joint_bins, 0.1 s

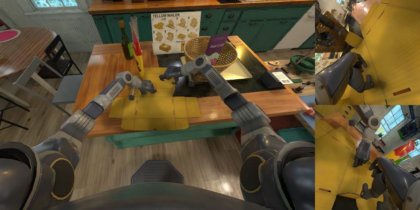R joints 30 60 -65 61 93 -61 -69, 610 -66 103, 21 21 -96, 16 96 24, 29, tips 16 16 107, 16 78 108, 6 43 74, -10 40 66, -22 39 60. L joints 23 51 -63 57 74 -57 -77, 605 60 0, 30 0 -95, -7 100 -3, 14, tips 17 -26 106, 17 -68 108, 6 -43 74, -10 -40 66, -22 -39 59. Torso joints 639. Base. Head 0 57. Camera 103 -1 627, 54 0 -84, 0 -100 0

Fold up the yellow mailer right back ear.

128 128 128 128 128 128 128 78 128 128 128 128 128 128 128 128 128 128 128 128 128 128 128 128 128 128 128 128 128 128 41 128 128 128 128 128 128 128 128 128 128 128 128 128 128 128 128 128 128 128 128 128
